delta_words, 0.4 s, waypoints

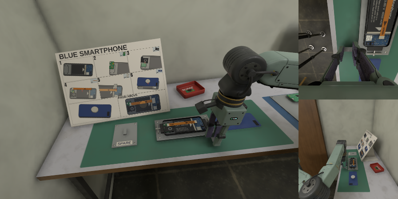R 169 411 319, -10 99 -1, -5 0 100, 24. Camera 443, -6 60 80, 99 11 0

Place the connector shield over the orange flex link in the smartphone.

R left 24 up 14 away 55 tipaway 0 close 3
